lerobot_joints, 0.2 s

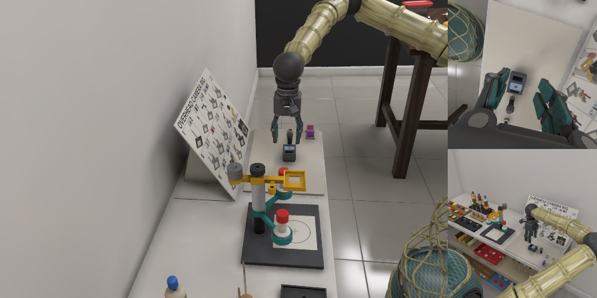R joints 114 34 70 107 107 78 -19, 701 -55 895, 1 0 -100, 100 -6 1, 58. Torso joints 493. Camera 706 971 1529, 16 -82 -55, -99 -14 -8
{"j1.pos": 113.5, "j2.pos": 33.6, "j3.pos": 70.1, "j4.pos": 106.7, "j5.pos": 106.9, "j6.pos": 78.4, "j7.pos": -18.6, "grip.pos": 51, "t1.pos": 493.0}

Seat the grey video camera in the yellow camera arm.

{"j1.pos": 112.8, "j2.pos": 36.1, "j3.pos": 68.8, "j4.pos": 108.9, "j5.pos": 105.2, "j6.pos": 77.6, "j7.pos": -20.5, "grip.pos": 51, "t1.pos": 493.1}
